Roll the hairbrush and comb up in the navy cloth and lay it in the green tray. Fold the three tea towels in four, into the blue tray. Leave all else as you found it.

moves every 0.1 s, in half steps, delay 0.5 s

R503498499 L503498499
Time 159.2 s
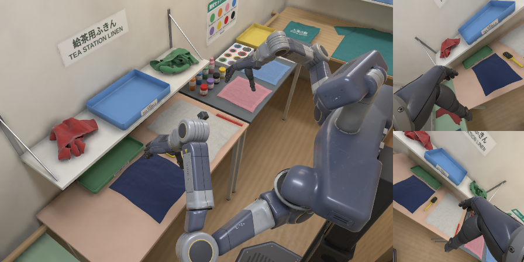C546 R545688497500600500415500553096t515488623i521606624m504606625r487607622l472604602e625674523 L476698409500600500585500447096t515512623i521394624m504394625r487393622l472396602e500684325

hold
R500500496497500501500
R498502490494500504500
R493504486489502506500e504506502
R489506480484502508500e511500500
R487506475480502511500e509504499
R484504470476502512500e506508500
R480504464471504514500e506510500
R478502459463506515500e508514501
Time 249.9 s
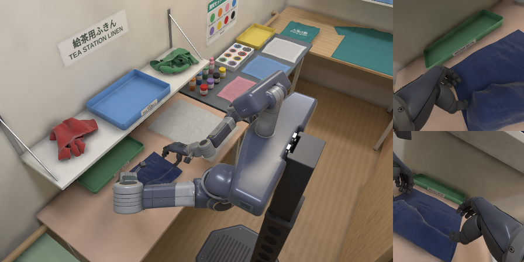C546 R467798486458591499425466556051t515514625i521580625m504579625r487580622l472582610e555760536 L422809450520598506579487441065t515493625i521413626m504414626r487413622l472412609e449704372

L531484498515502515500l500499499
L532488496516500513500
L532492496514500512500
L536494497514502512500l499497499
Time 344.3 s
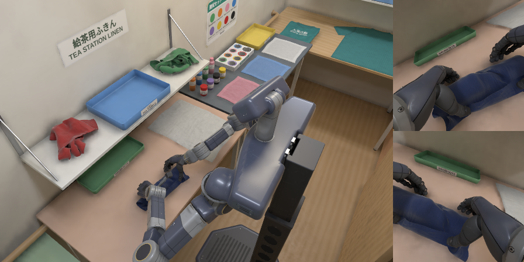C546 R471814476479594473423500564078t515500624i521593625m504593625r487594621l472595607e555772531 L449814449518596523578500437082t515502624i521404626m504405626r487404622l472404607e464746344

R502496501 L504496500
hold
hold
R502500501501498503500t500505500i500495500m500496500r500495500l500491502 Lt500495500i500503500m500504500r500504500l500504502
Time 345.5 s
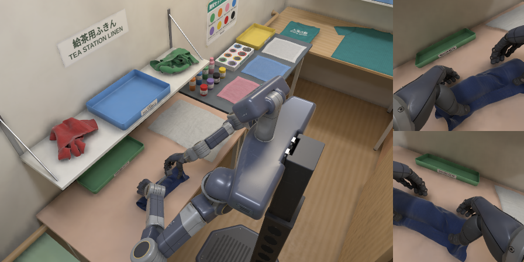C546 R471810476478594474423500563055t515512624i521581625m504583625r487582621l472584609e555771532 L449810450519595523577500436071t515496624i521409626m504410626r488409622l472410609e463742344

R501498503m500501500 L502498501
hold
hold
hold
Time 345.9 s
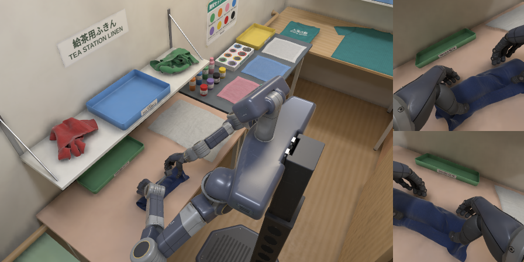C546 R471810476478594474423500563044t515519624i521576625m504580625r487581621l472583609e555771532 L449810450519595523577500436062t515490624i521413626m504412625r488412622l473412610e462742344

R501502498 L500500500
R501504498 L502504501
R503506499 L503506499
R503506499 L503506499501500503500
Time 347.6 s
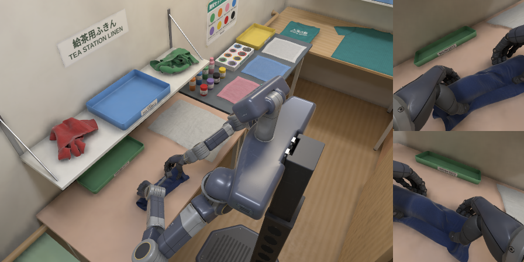C546 R470814476478594473422500563052t515513624i521580625m504580625r487581621l472582609e556772531 L448814450518596523578500437065t515494624i521413626m504413625r488412622l473412610e463745345

Rt500504500i500495500m500495500r500495500 Li500505500m500505500r500505500l499497498
Ri500495500m500495500r500495500l500495500 Lt499500500m500505500r500505500l499494498
Rt500504500i500495500m500495500r500495500l500495500 Li500505500m500506500r500505500l499492498
Rt500504500i500495500m500495500r500495500l500495500 Lt500499500i500505500r500505500
Rt500504500i500495500m500495500r500495500l500495500 Lt500499500i500505500m500506500r500506500
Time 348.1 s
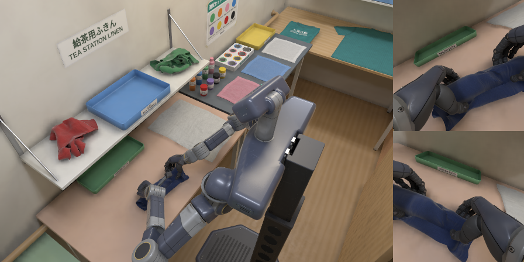C546 R470814476478594473422500563038t515520624i521573625m504574625r487574622l472574609e556772531 L448814450518596523578500437059t515492624i521418626m504417626r487418622l473418611e463745345

Rt500505500i500495500m500495500r500495500l500495500 Li500506499m500506499r500506499
Rt500505500i500495500m500495500r500495500l500495500 Li500506499m500506499r500506499
Rt500505500i500495500m500494500r500495500l500495500 Lt499497500i500506499m500506499r500506500
Rt499506500i500495500m500494500r500494500l500495500 Lt500497500i500505500m500506500r501500500
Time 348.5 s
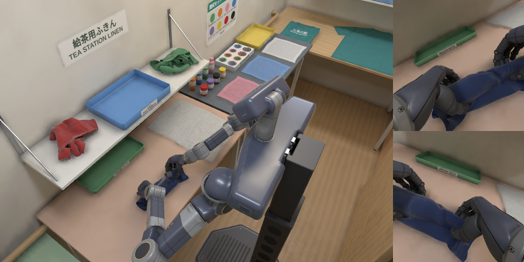C546 R470814476478594473422500563028t515524624i521567625m504568625r487567622l472568609e556772531 L448814450518596523578500437059t515495624i521422626m504421626r487423622l472411609e463745345

Rt499507500i500494500m500494500r500494500l501495500 L502500501500502500500r500499500
Rt500503499i500494500m500493499r500494499l501495500 Lt500497500i500505500m500503499
Ri500492500m500492499r500493499l500495500 Li500506499m500501499
Ri500491499m500492499r501493499l500495500
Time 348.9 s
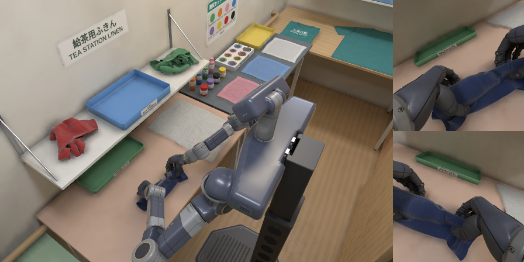C546 R470814476478594473422500563021t516526625i521561626m504563626r487562622l472561609e556772531 L448814450518596523578500437059t515499624i521425625m504425626r487428622l472410609e463745345

Ri500490498m500492499r501494499l500495500 Lt500493500i500503499m500502499r500501500
Ri499493498m500492498r500493499l500495500 Lt500487501i500506499m500504499
Ri499495498m500491498 Lt500482501i500509499m500506499r500502499
Rt500513498i499493498m500496498r500494500 Lt500481500
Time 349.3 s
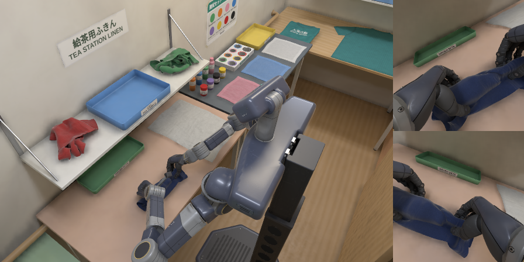C546 R470814476478594473422500563020t515524626i521558627m504558627r487558622l473556609e556772531 L448814450518596523577500436059t516499624i521426626m504425626r487427622l472410609e463745345

Rt501519496i499491497m500495497
Rt501525495i499488496m500494496
Rt501526494i499487495
Rr501495497
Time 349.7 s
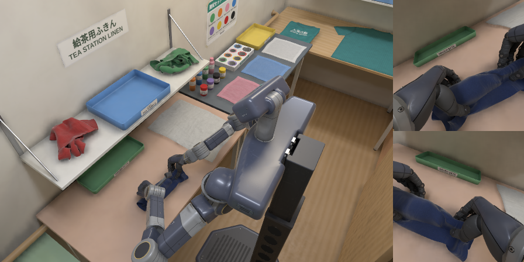C546 R470814476478594473422500563019t515519626i521554626m504553627r487551622l472550609e556772531 L448814450518596523577500436058t515499624i521426626m504425626r487427621l472410609e463745345

Rm501493497
hold
hold
hold
Lr500501500
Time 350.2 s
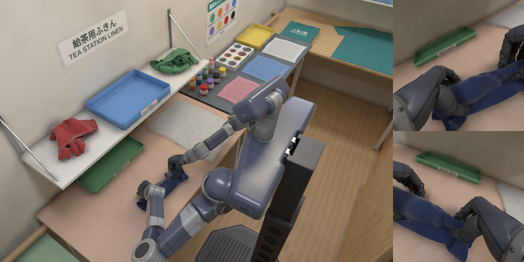C546 R470814476479594473422500563018t515520626i522553626m503553626r486550623l472549609e556772531 L448814450518596523577500436058t515499624i521426626m504425626r487427621l472410609e463745345

R502500501t501527494 L502498501
R502496501e494494504 L502492501
R502488501500502500500 L504486502i499509498
R502482501m501493497 L504482502t500482500i499509498
R499480502t501526494 L501480503500498500500t500484499i500509498m501507499r500501500
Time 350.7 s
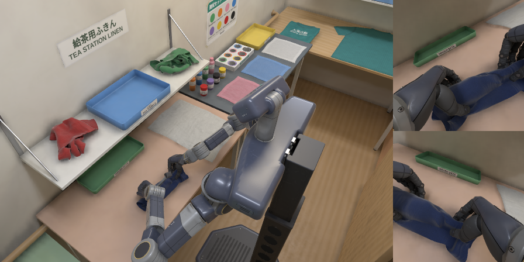C546 R470814476478594473422500563018t515519626i522553626m504553626r486549622l472549609e556772531 L448814450518596523577500436058t515499624i521426626m504425626r487427621l472410609e463745345

R499476502t501522496i498490497m501494498r501498499 L502474501
R499474502t501519497i498491497m500495498 L502472501r500501500
R499474502502502505500 L502474501503500503500i499510498r500501500
R497476503505500509500 L499476502505500509500m500507498
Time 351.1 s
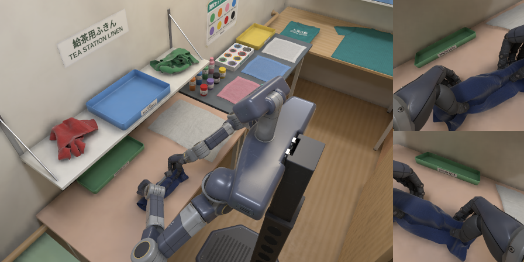C546 R470811476479594473422500563018t515519626i522553626m504553627r487549622l472549609e555771532 L449811450518596523577500436048t515491625i521429625m503428625r487427621l472410609e463743345

R494478504507500509500m500494498e490488504 L494476504507498509500r500501500e508504492
R490478504509500510500 L491478505507498509500m500507498e507506494
R489482506509498510500r501498499 L490482504507500509500t501484498r500501500e509510495
R489484506508498508500m501494497 L491484505507500509500e509512495
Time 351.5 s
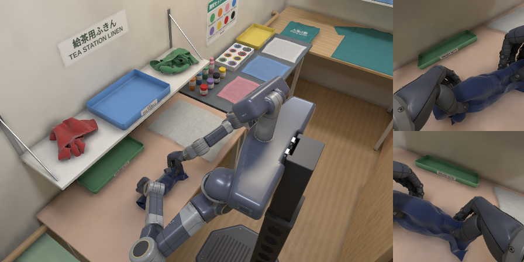C546 R469806477476594475423498563018t515519626i522552626m504553627r487549622l472549609e553770532 L448805450516596524578503437047t515491625i521430625m504429626r487429621l472410609e462741344

R491486507506500507500t501521496i499491497 L491486505508498508500r500501500e505508498
R491488507506500507500 L491488505506498507500t501483499i500510498m500507498e503506499
R493492506504500506500 L494490504r500501500e502506501
R497496503t501522496i499490497 L497494503501500503500e501506503
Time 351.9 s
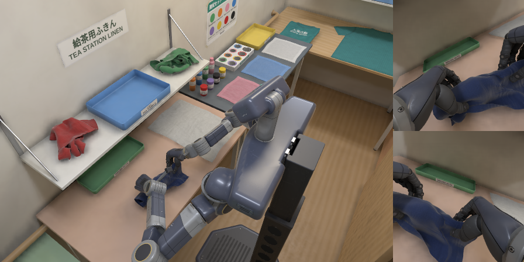C546 R467801478470593480422488562018t515519626i521552626m503553627r487549622l472549609e552768533 L445801452509595529578511438047t515492624i521431625m504429626r487430621l472410609e465743342

R499498502m501493497 Lm500507498r500501500e500502500
hold
Rt501523496 Lr500501500
hold
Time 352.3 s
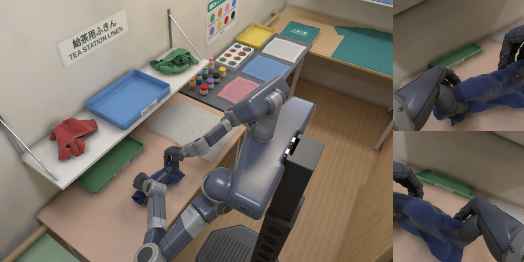C546 R464799480466593483423483561018t515519626i522552626m503553627r487550622l472549609e551767534 L443799453505594533578517439047t515492624i521431625m504429626r487430621l472410609e466744341

R503498499 Lr500501500
Rt501523495i498489496
B506500500
B518500500
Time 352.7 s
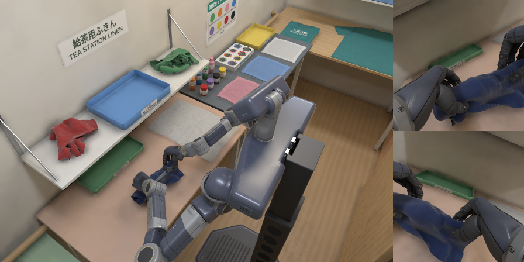C546 R464799480466593483423483562018t515519626i522552626m504553627r487550622l472549609e551767534 L443799453505594533578517439046t515492624i521431625m504430626r487431621l472410609e466745341

Rt501524495 Lr500501500 B531500500
R493504506500500500500 B539500499
B538500499
Rt502525495i498489496 Lr500502500 B530500500
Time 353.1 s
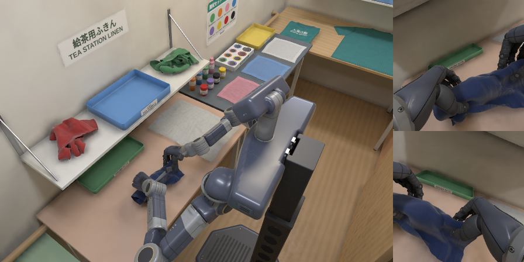C546 R464799480466593483423483562018t514519626i522552626m504553627r487550622l472549609e550767534 L443799453505594533577517439046t515492624i521431625m504430626r487432621l472410609e465745342

B516500500
R515492491m501492496
Ri498488496
Rt502526494
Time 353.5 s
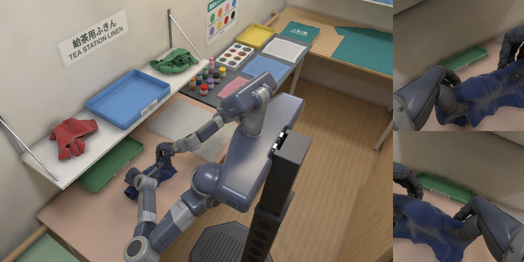C546 R448800490466593483423483562018t514519626i522552626m504553628r487550622l472549609e537767542 L427800463505594533578517439046t516492624i521431625m504430626r487432621l472410609e452745350

hold
Lr500502499
Rt502527494
Ri498487495m500491496
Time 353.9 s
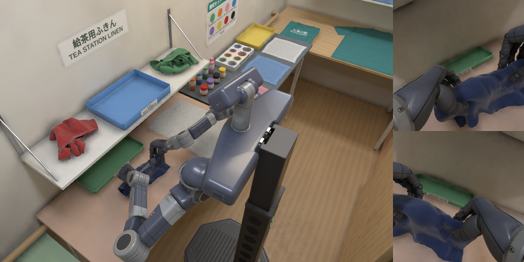C546 R448798490465592483423482561018t514519626i522552626m504553627r487550622l472549609e534767544 L427798463504594533577518439046t515492624i521431625m504430626r487432622l472410609e449745352

Lt501485498i500506499m500509498
L505496498i500507499
Rt501527494 Lm500509498
Lt501485498i500508498m501509498
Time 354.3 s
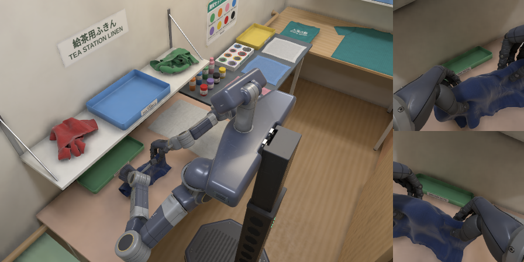C546 R447799491466593483423483562018t515520626i522553626m504553627r487550622l472549609e534767544 L426799464505594533577517439037t515486624i521437624m504431625r487433621l472410609e449745352

Li500509498m501508498
Rr501496498 Lt501484498m501508498
Li499510498
hold
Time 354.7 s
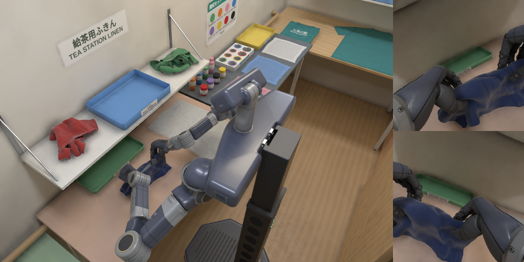C546 R447799490466592483423483562018t515520626i521552626m504553628r487550623l472549609e534767544 L426799463505594533577517439035t515485624i521436625m504434626r487434621l472410609e449745352

Rt502517495 Lt501483497i499511497m500507498
Rm500495498 Lm500508498
Lt500496500i500503499m500501499r500500501l500501500
Lt501490499i500506498m500503498r500508501l500509500
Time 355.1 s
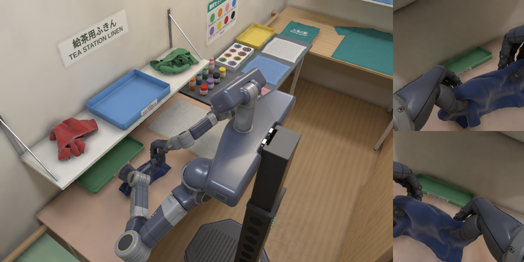C546 R447799491466592483423483562001t514531625i521546624m504549626r488548621l472549609e534767544 L426799463505594533577517439034t515485624i521436626m504436626r487434621l472410609e449745352

Lt501484498i500509497m500504498r500510501l500517500
Lt502480497i500510497m500505498r500509500l500522500
Lr501505498l500522500
Li499510497r501506498
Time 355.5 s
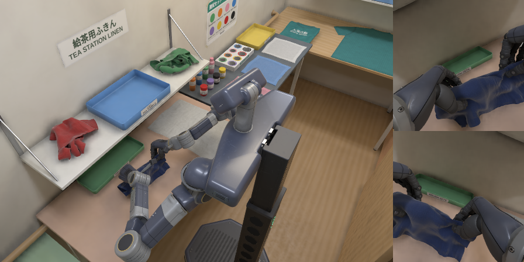C546 R447799491466592483423483562001t514531625i521547624m504548626r488547621l472549609e534767544 L426799463505594533577517439034t515486624i521437626m504436626r487434621l472411609e449745352

Lr501506498
Lr500505498
hold
Lt501479497m500504499
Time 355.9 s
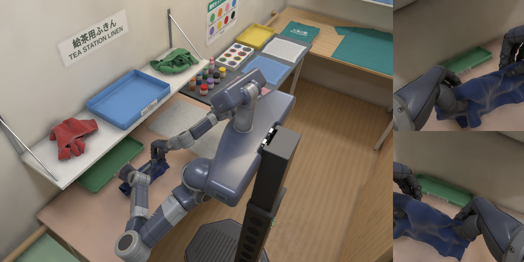C546 R447799491466592483423483562001t515532625i521547625m504548626r488547621l472549609e534767544 L426799463505594533577517439034t515487625i522438626m504438625r487438623l472435610e449745352

Li500510497
R500496500 L499496502t501478496l500501500
R494492504503498503500 L494492504503498503500i500511497m500504499
R486486507506498507500 L487486505507498509500
R476478512508498512500 L477478508510498513500i499511497
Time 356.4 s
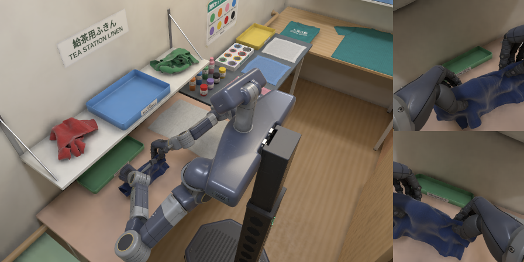C546 R447799491466592483423483562001t515532625i521547625m504548626r488547621l472549609e534767544 L426799463505594533577517439034t515487625i521438626m504438625r487439622l472442609e449745352

R469472513511498515500 L469474511512498513500m500505499
R467474517511498515500e488486504 L468474515512498513500
R467478517511498515500e489484506 L468476515511496515500m500505498l500501500
R465480516511498515500 L468478515511496515500t501477496
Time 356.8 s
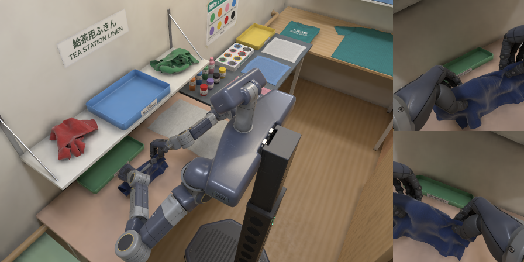C546 R444797492463592486423478560001t515532625i521547625m504548626r488547621l472549609e533766544 L423797465501593536577522440034t515487625i522438626m504438625r487439622l472443609e449746352

R465482516511496515500 L468484515511498515500
R466486519511496515500 L467486517513498516500r501504499
R466492520511498515500 L466490519514496514500
R463496522510498513500e490494498 L464494520510496513500
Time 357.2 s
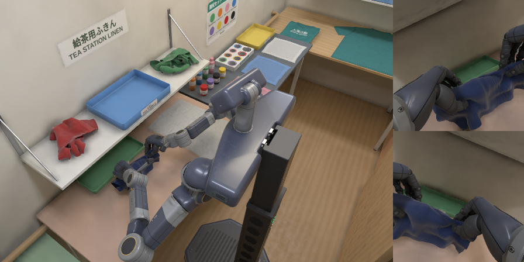C546 R436792496453588493426464557001t515532625i521547625m504548626r488547621l472549609e531763545 L415792468490590543575536444033t515487625i521439626m504439625r487439622l472444609e451751353

R463498522508498512500e489492500 L464498520508498512500
R460498523506498511500e488494497 L463498522509498510500
R460500523505498509500e487496495 L461498521507498509500
R460500524505500509500e485496494 L461498521507498509500
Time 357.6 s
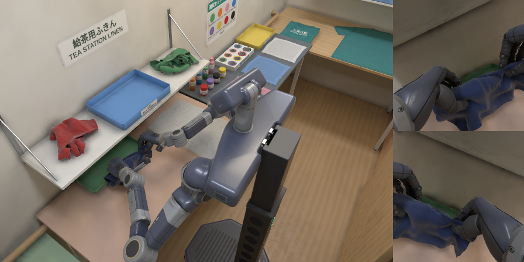C546 R428789499444583498429453552001t515532625i521547625m503548626r488547621l472549609e529763545 L408789472481584550572547448033t515487625i521439626m504439625r487439623l472444609e454759355

R460500524505500509500 L462500523507498509500
R460500523505498509500 L460500523505498509500
R461500525505498509500 L460500523506498507500
R461502525505498509500e482496491 L462500523508498508500
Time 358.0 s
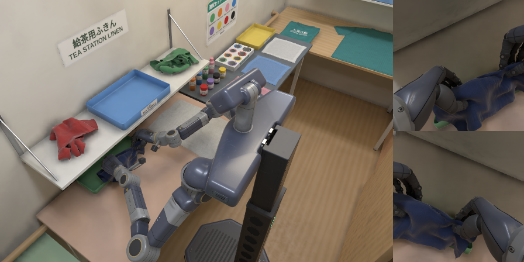C546 R417789505438578502432444548001t515532625i521547625m503548626r488547621l472549609e527761545 L398789477473579555568556452033t515487625i521439626m504439625r487439623l472444609e454765361

R462502523505500509500e480496490 L462500523507498509500
R466502520506500507500e481498488 L467502521505498509500
R472502516504498506500e485500489 L473502517504498506500
R479500513502498505500 L480500511
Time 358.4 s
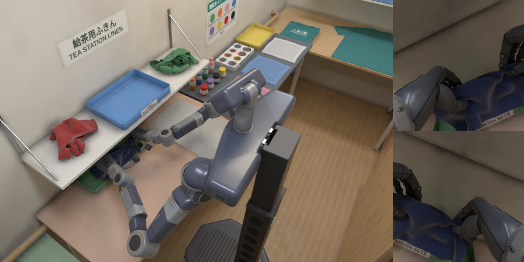C546 R409789510434575504435439545001t515532625i521547625m503548626r488547621l472549609e524761543 L389789482469576557565561455033t515487625i521439626m504439625r487439623l472444609e452769368

R490500509 L489498506504500502500
R498498504502500501500 L497496503
R502498501
hold
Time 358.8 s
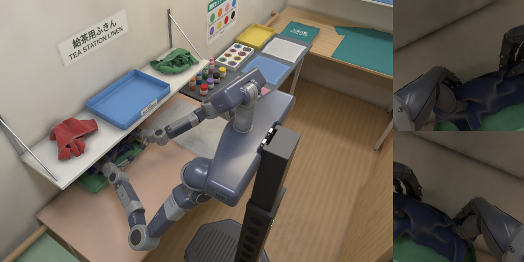C546 R400790515430571506437434542001t515532625i521547625m503548626r488547621l472549609e520760541 L381790487464572559562566458033t514487625i521439626m504439625r487439623l472444609e452773375

hold
hold
hold
hold
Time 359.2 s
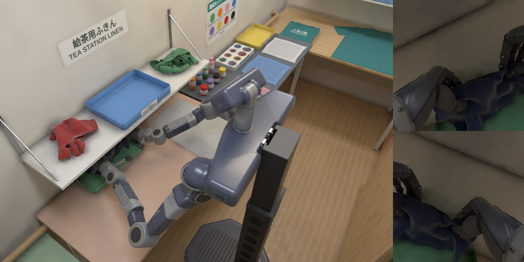C546 R399790516429570507438433541001t515532625i521547625m503548626r488547621l472549609e519760540 L379790488464571560562567458033t514487625i521439626m504439625r487439623l472444609e452773377

L502496501
hold
L503496499
hold
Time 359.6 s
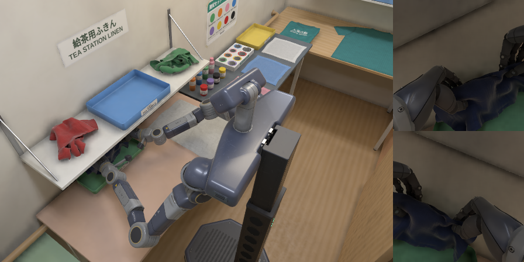C546 R399790516429570507438433541001t515532625i521547625m503548626r488547621l472549609e519760540 L379790488464571560562567458033t514487625i521439626m504439625r487439623l472444609e452773377

hold
hold
hold
hold
